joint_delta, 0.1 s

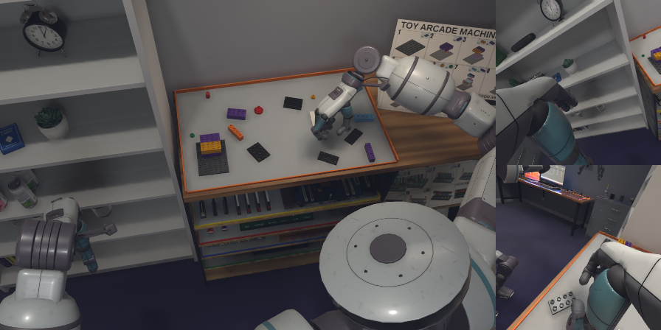R joints 120 65 -74 100 129 -84 -42, 638 -284 83, -30 9 -95, 11 99 5, 17, tips 24 32 133, 26 85 135, 9 54 93. L joints 52 92 22 120 91 -90 31, 561 472 275, 0 0 -100, -100 0 0, 119, tips 21 14 152, 30 -130 154, 6 -130 154. Torso joints 268. Camera 28 340 1183, 49 -26 -83, -47 -88 0

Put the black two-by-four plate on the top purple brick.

R500464502477509436440500t500501499i500500500m500500500 L500499500500500499500500
